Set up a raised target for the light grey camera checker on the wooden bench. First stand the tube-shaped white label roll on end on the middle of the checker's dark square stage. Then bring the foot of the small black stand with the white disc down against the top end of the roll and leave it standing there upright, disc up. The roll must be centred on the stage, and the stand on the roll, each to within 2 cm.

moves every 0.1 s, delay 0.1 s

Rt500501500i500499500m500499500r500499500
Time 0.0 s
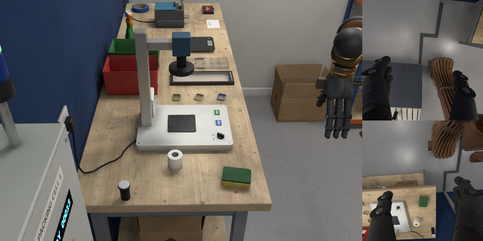C538 R604662465500600500501500400126t500425645i523574647m500574647r477574647e659631525 L554693288500600500499500600126t500576645i523426647m500426647r477426647e624591265

R493500500499500501500t500509500i500491500m500491500r500491500
R480502499497500502500t500512500i500488500m500488500r500488500
R466503500494499503500t500511499i500489499m500489499r500489499
R454503501492498504500t500508499i500490499m500490499r500490499
R448505503491497504500t500507500i500489500m500489500r500489500
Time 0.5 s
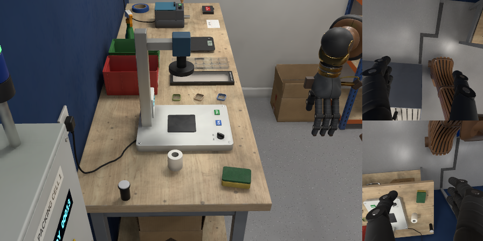C538 R590664465497600492503492400103t500438645i523559647m500559647r477559647e657623523 L554693288500600500499500600126t500576645i523426647m500426647r477426647e624591265

R447506505491495504500t500506500i500488500m500488500r500488500
R447507506490493504500t500507500i500495500m500495500r500495500
R447507507489493504500t500507499i500496500m500496500r500496500
R447509507489492506500t500508499i500498500m500498500r500498500
R447511506489491507500t500506501i500493500m500493500r500493500
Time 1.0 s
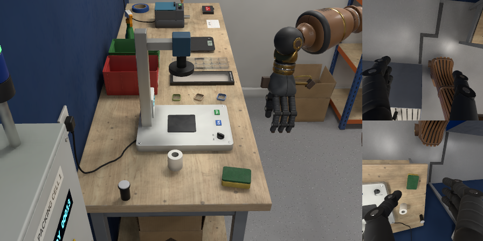C538 R561668468493596472516473405084t500447645i523549647m500549647r477549647e645608516 L554693288500600500499500600126t500576645i523426647m500426647r477426647e624591265

R448512504489490509500t500501500i500499500m500499500r500499500
R448514503489490511500t500505500i500497500m500497500r500497500
R449516501488490513500t500502499i500502500m500502500r500502500
R449518500487491515500
R451520500487492518500
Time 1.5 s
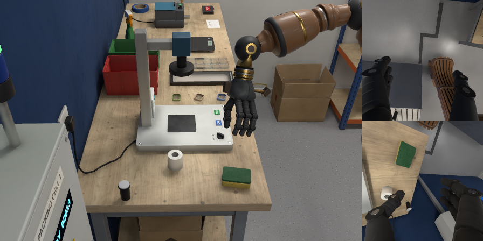C538 R535675469484586452538460416077t500452645i523546647m500546647r477546647e628602510 L554693288500600500499500600126t500576645i523426647m500426647r477426647e624591265

R454523500487493520500
R459525502488496522500
R465527506489500523500
R472527510490504523500 L501499500
R480527515492507523500
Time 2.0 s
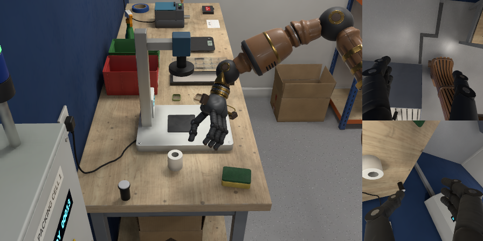C538 R510690471457560433560463429078t500452645i523547647m500547647r477547647e611614512 L554693288500600500499500600126t500576645i523426647m500426647r477426647e624591265

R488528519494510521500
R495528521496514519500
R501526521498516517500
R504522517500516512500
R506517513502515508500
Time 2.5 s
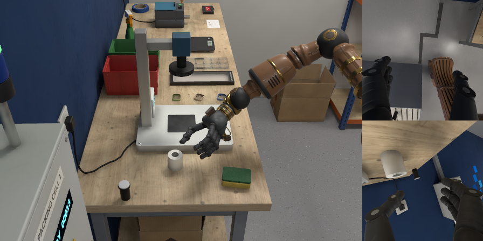C538 R507704482425537445551478417078t500451644i523547647m500547647r477547647e622637525 L554693288500600500499500600126t500576645i523426647m500426647r477426647e624591265

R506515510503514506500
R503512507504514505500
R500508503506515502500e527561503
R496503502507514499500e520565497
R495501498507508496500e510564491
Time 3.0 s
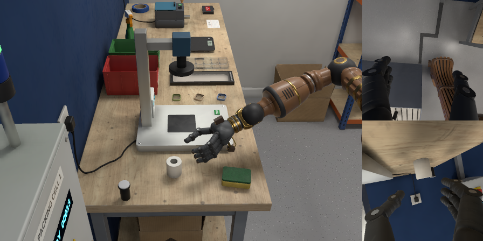C538 R508710486412535468530488405078t500451644i523547647m500547647r477547647e637662530 L554693288500600500499500600126t500576645i523426647m500426647r477426647e624591265

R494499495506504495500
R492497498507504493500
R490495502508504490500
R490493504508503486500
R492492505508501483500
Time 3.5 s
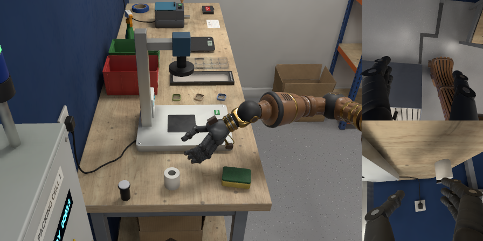C538 R503708486417554482520499402078t500451644i523547647m500547647r477547647e631698520 L554693288500600500499500600126t500576645i523426647m500426647r477426647e624591265

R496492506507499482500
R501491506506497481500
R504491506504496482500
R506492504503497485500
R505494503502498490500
